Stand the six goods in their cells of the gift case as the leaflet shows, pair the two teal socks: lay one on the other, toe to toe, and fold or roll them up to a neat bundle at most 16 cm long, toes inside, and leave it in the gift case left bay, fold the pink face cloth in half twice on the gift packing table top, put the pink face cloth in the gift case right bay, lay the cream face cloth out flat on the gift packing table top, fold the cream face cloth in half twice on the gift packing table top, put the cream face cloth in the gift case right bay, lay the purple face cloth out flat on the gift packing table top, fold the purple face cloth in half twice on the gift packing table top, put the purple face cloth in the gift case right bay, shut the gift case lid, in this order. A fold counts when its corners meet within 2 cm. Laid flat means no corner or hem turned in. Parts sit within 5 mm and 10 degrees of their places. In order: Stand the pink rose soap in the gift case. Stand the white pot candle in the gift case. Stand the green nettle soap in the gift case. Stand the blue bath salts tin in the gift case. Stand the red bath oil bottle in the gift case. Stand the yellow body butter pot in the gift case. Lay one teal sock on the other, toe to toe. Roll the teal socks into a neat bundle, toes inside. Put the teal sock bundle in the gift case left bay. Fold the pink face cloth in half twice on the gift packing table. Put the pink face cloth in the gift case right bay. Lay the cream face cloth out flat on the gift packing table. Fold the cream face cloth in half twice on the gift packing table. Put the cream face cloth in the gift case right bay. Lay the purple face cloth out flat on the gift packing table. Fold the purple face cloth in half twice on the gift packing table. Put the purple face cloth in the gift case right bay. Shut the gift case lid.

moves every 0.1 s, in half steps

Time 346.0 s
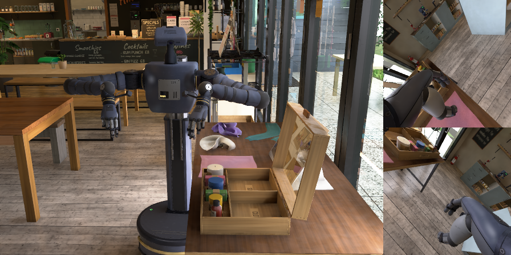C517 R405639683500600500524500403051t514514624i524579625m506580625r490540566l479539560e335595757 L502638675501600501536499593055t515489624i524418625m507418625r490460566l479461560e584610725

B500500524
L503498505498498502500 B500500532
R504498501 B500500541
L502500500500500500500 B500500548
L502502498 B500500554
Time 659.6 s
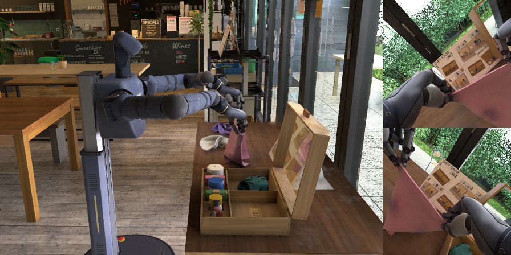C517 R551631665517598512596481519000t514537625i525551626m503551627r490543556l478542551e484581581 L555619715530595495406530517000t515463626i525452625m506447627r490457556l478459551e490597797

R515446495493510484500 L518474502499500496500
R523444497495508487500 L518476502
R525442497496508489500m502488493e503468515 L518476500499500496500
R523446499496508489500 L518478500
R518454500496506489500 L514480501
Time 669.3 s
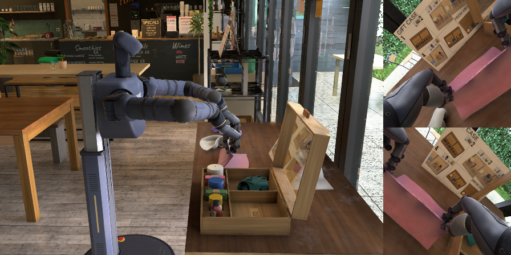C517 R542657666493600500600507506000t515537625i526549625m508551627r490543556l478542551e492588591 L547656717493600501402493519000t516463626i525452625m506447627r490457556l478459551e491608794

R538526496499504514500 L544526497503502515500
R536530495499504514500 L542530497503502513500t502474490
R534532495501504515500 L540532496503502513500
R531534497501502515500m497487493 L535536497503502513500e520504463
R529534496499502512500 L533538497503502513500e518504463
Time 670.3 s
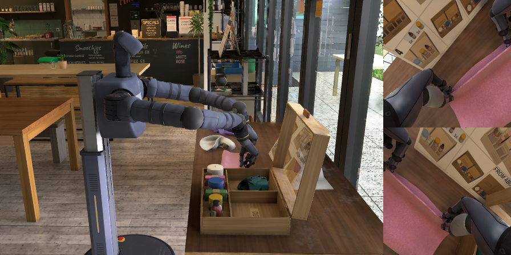C517 R558674664467594500594533502000t514537625i526549625m505551627r490543556l478542551e499599605 L565675715468595507408467521000t516462626i525452625m506447627r490457556l478459551e501613774

R506512499500500502500 L506512501502500502500
L502506500
hold
hold
hold
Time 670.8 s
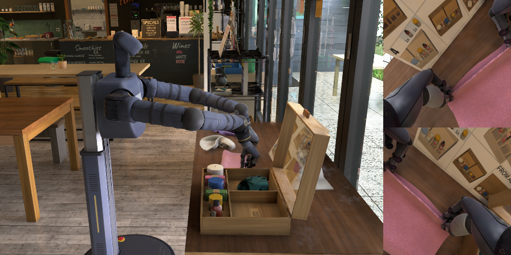C517 R559676664466594500594534501000t514537625i526549625m505551627r490543556l478542551e499600606 L566677715467594508408466521000t516462626i525452625m506447627r490457556l478459551e501614772

R502500498501500496500t503522492i496491496m500490494 L502500500498500498500t501477491i496507497m499511494
R504500499499500494500t502509496i498502500m501500497r500498503l501499503 L504500501499500494500t500490496i499497500m500501497r500500503l500500502
R506502499500500492500t501495499i499512501m501513499r500499505l501498507e502492500 L506500499498500491500t500506498i500485501m500490498r500502505l500501503
R508502500500500490500t500489499i499514499m500517499r500498506l501498505 L506502499498500491500t500511499i500483501m500486499r500503508l501502507
R508502500500500490500t500487500i499514499m500516499l500499503 L506502499498500491500t500513499i500482498m500485499l501502506
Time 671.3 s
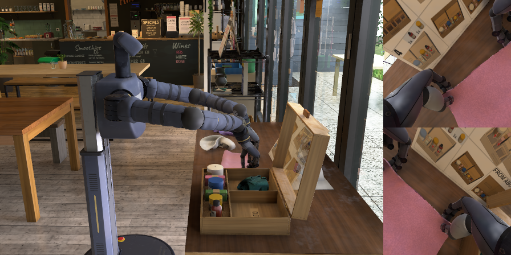C517 R561677664473596500596527501016t515531624i524561625m506564626r490541562l479540557e499599605 L568677715473596506406472522016t515469624i524438626m506437625r490459562l479460556e501615773

R510500500500500492500t500491500i499510499m500508499r500500502l500500502 L507500497498500491500t499509500i500490499m500492500r500501505
R512500501500500492500t500497500i499505500m500501500r500500502l500500502 L509500498498500491500t500503500i500497499m500498500
R512500501500500492500r500500502 L511500498498500491500l500500501
R512502501502500492500r500500502l500500501 L510502500498500491500i500501500
R512502501501500494500r500500502l500500501 L511500498499500494500
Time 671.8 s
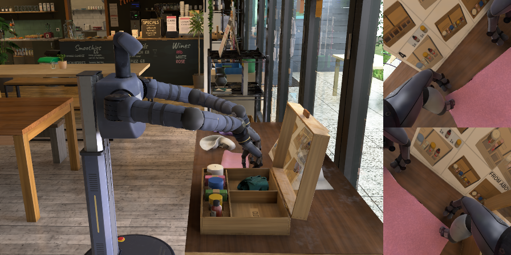C517 R564677664480598500598520502027t515526624i523568625m506567625r490541564l478540559e499600605 L571677714481598504405480522027t515474624i524433625m506432625r490460566l478461559e500616775

R511500498 L508500500
R508500500500500498500 L506500499
Rr500499501 L504500499
hold
hold
hold
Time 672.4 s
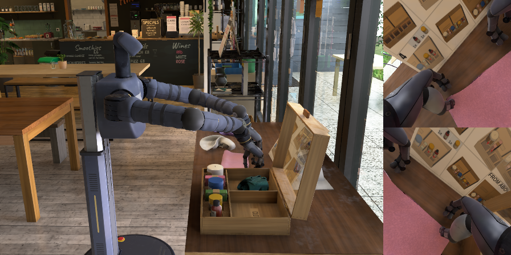C517 R566677664481598500598519501027t515526624i523568625m506567625r490540566l478540559e499600606 L572677714481598505404481522027t515474624i524432625m506432625r490460566l478461559e500616774

R498492500 L498490500498504498500t500509500i500491500m500491500
R498486500498498498500 L498480502499508496500t500515500i500485500m500485500
R498476500499496496500 L497468503499512494500e498478518
R497468497501496494500 L497460503497518493500t500508500e495478523
R497460497502496492500 L493462503497522495500
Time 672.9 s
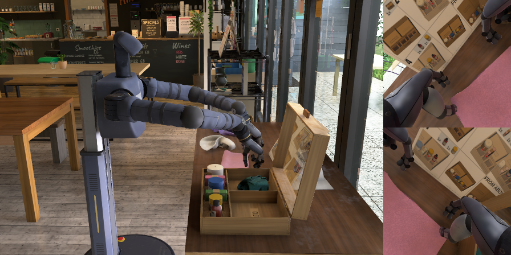C517 R566672663484599500599516504027t515526624i523568625m506567625r490540566l478540559e498597603 L572671715486599505406485531055t515488624i524418625m506418625r490460566l478461559e500612778

R495458495500494492500 L490468506497526495500
R493454492500492492500 L489474506497528495500
R490456492502490492500 L488480508497528497500
R490456490502490492500 L488484508497528497500
R490456488502490492500e486476472 L488484508497528497500
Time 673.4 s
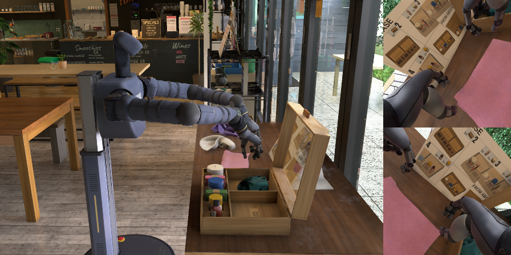C517 R564660661492600499599508511027t515526624i523568625m506567625r490540566l478540559e495592596 L569664716491599505417490554056t515489624i524418625m506417625r490460566l478461559e497611784

R490456488502490492500e485472474 L488484508497528497500
R488458487500490492500 L488482510497526497500
R489458485500490492500 L488484510497526497500
R488460481501490494500 L488482508497528495500
R483468474501490496500 L489482506497528495500
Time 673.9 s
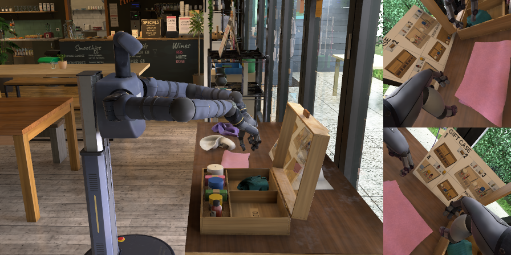C517 R561649658499600500598501521027t515526624i523568625m506567625r490540566l478540559e490586588 L566660719496600504433494574056t515489624i524418625m506417625r490460566l478461559e494611789

R481476467500490498500 L488484508497528497500
R481480463500492500500 L486490507496528499500
R481482463500492500500 L485496503498528500500
R479484463500490500500 L485502501498528500500
R480482461500490500500 L484504501496528499500e497500503
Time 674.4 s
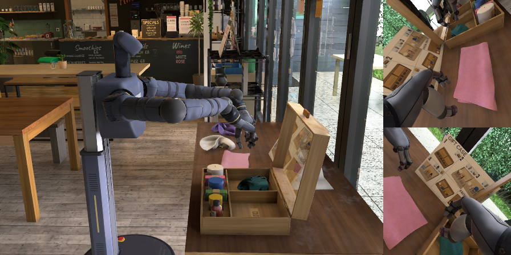C517 R556644648501600500596499529027t515526624i523568625m506567625r490540566l478540559e482584578 L563658720499600502455498589056t515489624i524418625m506417625r490460566l478461559e493612790

R480482461500492502500 L484506499496528499500e498502502
R481482463500492502500 L485504501496526499500
R481484463500490500500 L484506501496528499500
R479484463500490500500 L484504501496528499500
R479482463500492500500e467492474 L484506499498528502500
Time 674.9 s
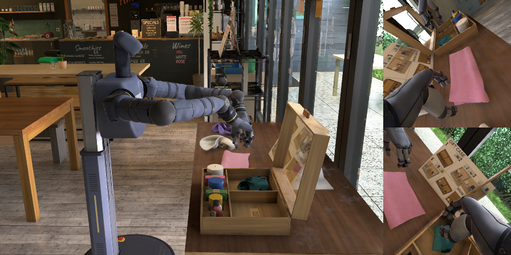C517 R550639638500600500593500537027t515526624i523568625m506567625r490540566l478540559e473584569 L558659720500600498480502598056t515489624i524418625m506417625r490460566l478461559e492614790

R480482461500492500500 L484506499498528500500
R480484461500490502500 L484504499496528499500
R481482463500490502500 L484504499496526499500
R484484470500492500500 L486504499498522500500
R487488475500494500500 L489504502498518500500
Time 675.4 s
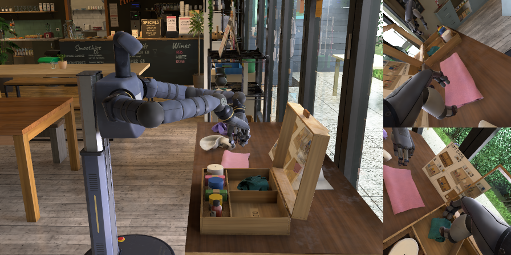C517 R545634628500600500589500545027t515526624i523568625m506567625r490540566l478540559e464584563 L554660719500600496505504600056t515489624i524418625m506417625r490460566l478461559e493616788

R490492481500496500500 L494502501498514502500
R494496489 L496502499500510502500
R497498495 L498502500500504500500
hold
hold
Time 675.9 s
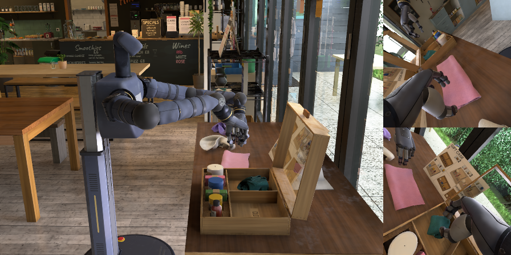C517 R544633625500600500589500546027t515526624i523568625m506567625r490540566l478540559e461584562 L553661719500600495512505599056t515489624i524418625m506417625r490460566l478461559e494616787

hold
L500504500
L498512500498500500500
L498522500
L498530500496500501500
